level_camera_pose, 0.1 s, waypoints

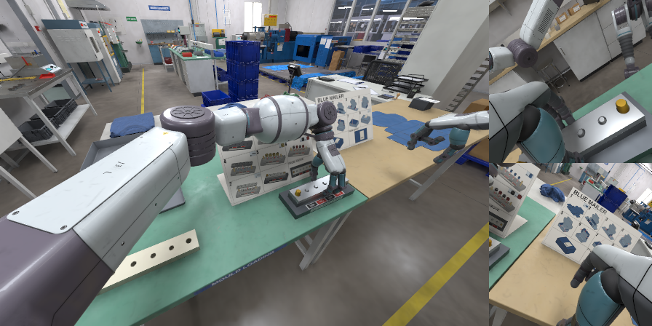R 652 341 482, -1 100 0, -34 0 94, 41, tips 21 16 154, 21 100 155, 9 54 93. L 292 455 430, 0 100 -1, -43 0 91, 49, tips 21 -22 153, 31 -91 155, 5 -92 155. Base. Head 5 39. Camera 1374, 0 63 77, 100 0 0
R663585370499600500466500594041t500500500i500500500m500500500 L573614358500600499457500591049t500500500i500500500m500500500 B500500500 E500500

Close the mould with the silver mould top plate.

R663585370500600501465499594041 L573613357500600499457500590037t500501500
